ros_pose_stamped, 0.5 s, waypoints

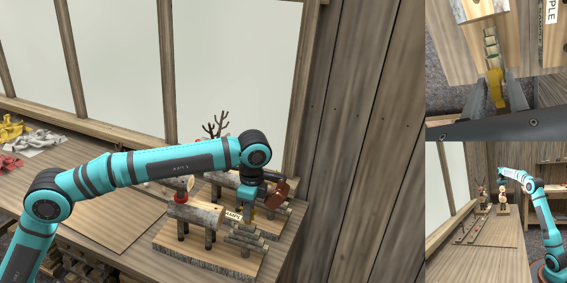R 572 -634 213, 0 0 -100, 98 19 0, 28. Base. Camera -168 -979 930, 73 47 -50, 55 -84 1
pose: {position: {x: 0.5721, y: -0.6337, z: 0.2129}, orientation: {x: 0.637, y: 0.771, z: 0.000, w: 0.002}}
gripper: {position: 0.0277}
base: {forward: 0.0000, left: 0.0000, turn_left: 0.000}

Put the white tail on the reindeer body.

pose: {position: {x: 0.5764, y: -0.6142, z: 0.2729}, orientation: {x: 0.636, y: 0.771, z: -0.013, w: 0.024}}
base: {forward: 0.0001, left: 0.0001, turn_left: 0.000}
